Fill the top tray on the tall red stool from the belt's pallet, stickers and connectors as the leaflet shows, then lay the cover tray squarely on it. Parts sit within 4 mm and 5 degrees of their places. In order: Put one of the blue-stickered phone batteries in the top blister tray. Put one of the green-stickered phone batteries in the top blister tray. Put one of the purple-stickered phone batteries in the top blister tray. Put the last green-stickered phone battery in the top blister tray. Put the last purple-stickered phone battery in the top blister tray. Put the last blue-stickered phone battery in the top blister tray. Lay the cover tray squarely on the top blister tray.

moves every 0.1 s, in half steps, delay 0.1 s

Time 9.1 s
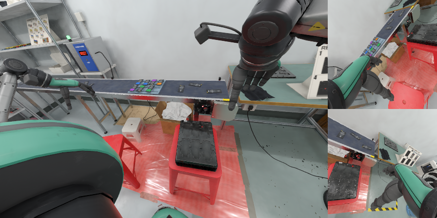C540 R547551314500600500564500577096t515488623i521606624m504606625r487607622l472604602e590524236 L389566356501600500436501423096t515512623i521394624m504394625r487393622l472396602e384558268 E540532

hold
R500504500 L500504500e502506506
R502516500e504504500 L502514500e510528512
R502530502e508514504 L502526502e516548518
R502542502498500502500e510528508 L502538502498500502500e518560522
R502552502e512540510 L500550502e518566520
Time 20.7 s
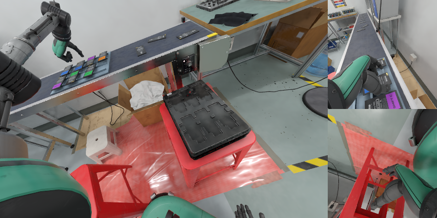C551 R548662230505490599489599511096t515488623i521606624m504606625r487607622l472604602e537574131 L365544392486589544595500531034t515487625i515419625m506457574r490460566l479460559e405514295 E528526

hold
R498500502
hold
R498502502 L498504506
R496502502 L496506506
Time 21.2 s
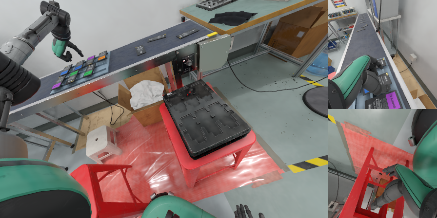C551 R548662230505490599489599511096t515488623i521606624m504606625r487607622l472604602e537574131 L365543392486589544595500531034t515487625i515419625m506457574r490460566l479460559e405514295 E528526

hold
R498500502
hold
hold
L502510492
L507518480498498502500
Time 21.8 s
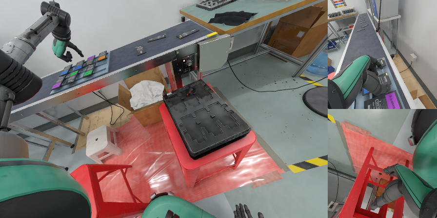C551 R547662230505490599489599511096t515488623i521606624m504606625r487607622l472604602e537574131 L365544392486589544595500531034t515487625i515419625m506457574r490460566l479460559e406514295 E528526

L507528478498496502500
L505532484
L502532492
L500524498
L500514502
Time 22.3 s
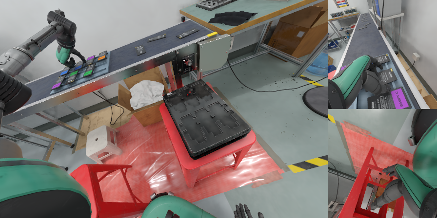C551 R548662230505490599489599511096t515488623i521606624m504606625r487607622l472604602e537574131 L366550387484589543595501532034t515487625i515419625m506457574r490460566l479460559e398516291 E528526

hold
L498508504t499500500
hold
Lt498500500
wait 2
L498508504t499495500i500506500
L498510504t499490500i500511500
Lt499495500i500504500r500500499
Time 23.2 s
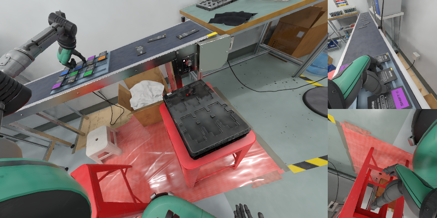C551 R547662230505490599489599511096t515488623i521606624m504606625r487607622l472604602e537574131 L366551387485589543595501532031t516486625i515422625m506457574r490460566l479460559e397517291 E528526

Lt500488498i501508499m500500498r500500497l500500498
Lt500482497i501514497m500500497
Lt500481496i501515497m500500497r500500497l500500497
L494506502t500479496i502515497m500500497r500500497
L494500502i502515497m500500497r500500497l501499498
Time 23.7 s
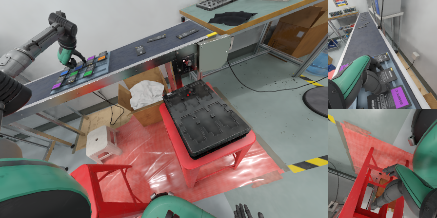C551 R547662230505490599489599511096t515488623i521606624m504606625r487607622l472604602e537574131 L367551388485589543595500532026t517483624i515427625m506456571r490460563l479460557e397517291 E528526

L496482498m500500497r500500497l501499498e498500500
L504464494m500500497r500500497l500499498
L527454482500510500500
L556456471498524500500t501482496m500500497r500499497l500500498
L585470459496540500500
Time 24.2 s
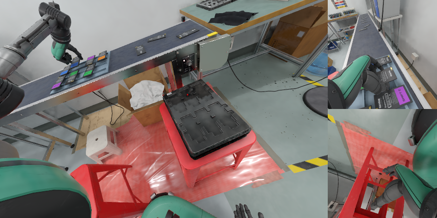C551 R547662230505490599489599511096t515488623i521606624m504606625r487607622l472604602e537574131 L370543384487589544596501528025t515482624i515426625m506456566r490460559l478459554e395516288 E528526

L607486454496552498500t502482497i502517496m500499497l500499498
L615498451494560498500
L615502455494564498500r499499499
L609502456492566498500
L600502460492566500500
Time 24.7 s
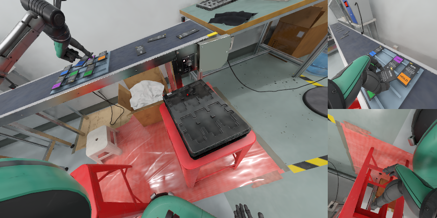C551 R548662230505490599489599511096t515488623i521606624m504606625r487607622l472604602e537574131 L397539370508590542598502479026t516482624i516427625m506455563r490458556l478458551e381522273 E528526

L596502462494566500500
L594502465494566500500
L590500467494566500500
L588500467496568500500
L586500467496568500500e491506483
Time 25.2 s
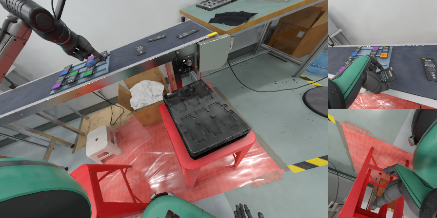C551 R548662230505490599489599511096t515488623i521606624m504606625r487607622l472604602e537574131 L422539357526592528570502428026t516482624i516427625m506455563r490458556l478458551e377528265 E528526

L586500469496566500500
L586502469496566502500
L588502469498566502500
L588500471498566502500
L590500469498566502500
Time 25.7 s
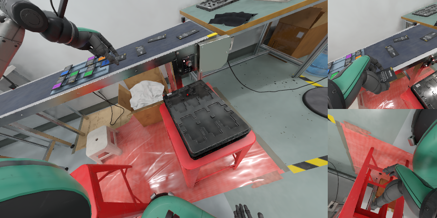C551 R548663230505490599489599511096t515488623i521606624m504606625r487607622l472604602e537574131 L444539346534594507518501402026t516482624i516427625m506455563r490458556l478458551e376529264 E528526

L590508469498566502500
L590518471500566502500
L589534477500566502500
L585552481500566502500
L579572489500566502500
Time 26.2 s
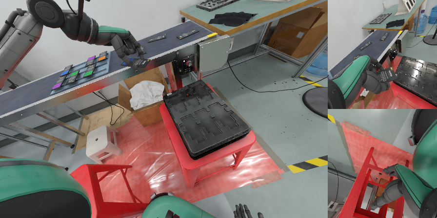C551 R548663230505490599489599511096t515488623i521606624m504606625r487607622l472604602e537574131 L467544336528595488459500409026t516482624i516427625m506455563r490458556l478458551e379525269 E528526

L570590494502566502500e526484544
L566606498502564502500e533490550
Re502502500 L564616502502562500500t503481496i501516496r500499500e543496561
L560616501504558500500
L552612501504550500500
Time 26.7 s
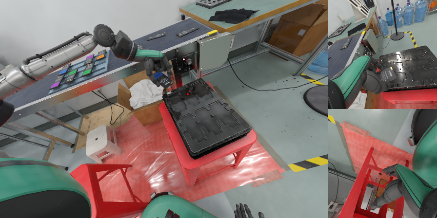C551 R547661229505490599489599511096t515488623i521606624m504606625r487607622l472604602e537573130 L484567333514596476416499446026t517482624i515426625m506455563r490458556l478458551e387520281 E528526

L534602500502534500500
L518586503502522498500t500482497
L506560502
L502538502
L498520502500500500500
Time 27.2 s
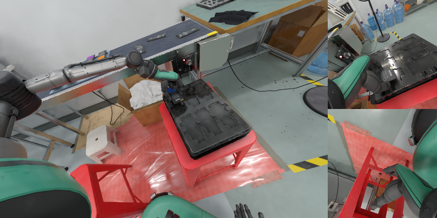C551 R547662230505490599489599511096t515488623i521606624m504606625r487607622l472604602e537574131 L491588332508597475405500468026t517482625i515426625m506455563r490457556l478458551e397522291 E528526

Lt499487498i501512498
Lt499492499i501507499
L500502502
hold
Lt500491499i501509499
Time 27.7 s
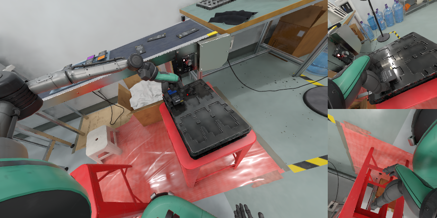C551 R547662230505490599489599511096t515488623i521606624m504606625r487607622l472604602e537574131 L491590332508597475405500468026t516482625i515426625m506455563r490457556l478458551e398523291 E528526

Lt500489498i501511498
Lt500487498i501513498
Lt500492499i501508499
Lt500490498i501510498
Lt500492499i501508499
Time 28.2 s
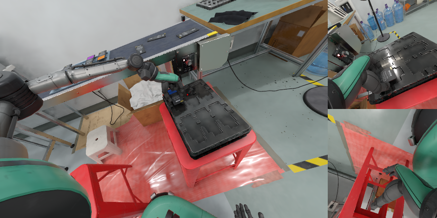C551 R547662230505490599489599511096t515488623i521606624m504606625r487607622l472604602e537574131 L491590332508597475405500468026t516482625i515426625m506455563r490457556l478458551e398523291 E528526

hold
Lt501489498i502510498
L500500500t501488498i502512498
Lt501486498i502513498
Lt501484497i501515497
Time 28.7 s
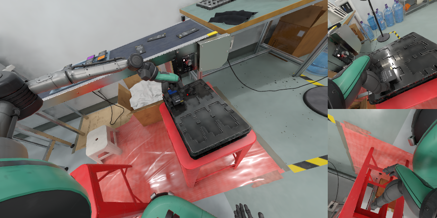C551 R547662230505490599489599511096t515488623i521606624m504606625r487607622l472604602e537574131 L491590332508597475405500468026t516482624i515426625m506455563r490457556l478458551e398523291 E528526

L500502502t501483497i501517497
Lt501482496i502518496
L500506500502500500500
L498510494508500500500t501488498i502512498
L498514492510500499500t500492499i500508499
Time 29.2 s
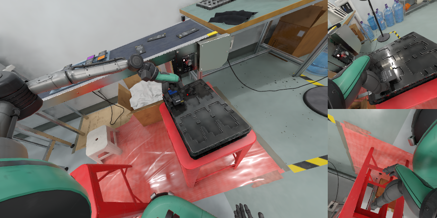C551 R547662230505490599489599511096t515488623i521606624m504606625r487607622l472604602e537574131 L491590332508597477405500468026t516481624i515426625m506455563r490457556l478458551e398523291 E528526

L498516494508500498500
L498520498
L500520500
L500518502
L500516502
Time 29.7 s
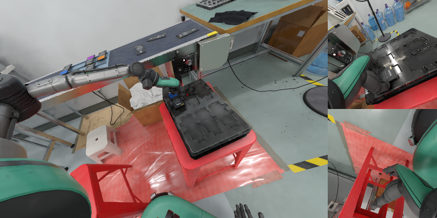C551 R547662230505490599489599511096t515488623i521606624m504606625r487607622l472604602e537574131 L491595331509598481405503468026t516482624i514425626m506455563r490457556l478458551e396524290 E528526

L498512502
hold
Lt500491499i502509498
Lt500492499m500500501
Lt500491499
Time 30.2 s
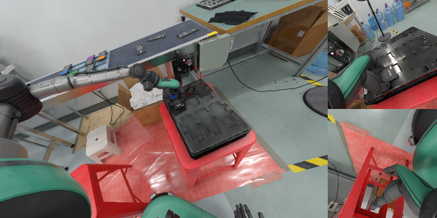C551 R547662230505490599489599511096t515488623i521606624m504606625r487607622l472604602e537574131 L491596331509598481405503468026t516482624i515425625m506455563r490457556l478458551e397524291 E528526

Lt500489498i501511498
Lt500487498i501513498m500500499
Lt500486497i501515497
Lt500484497i502516497
Lt500492499i501508499
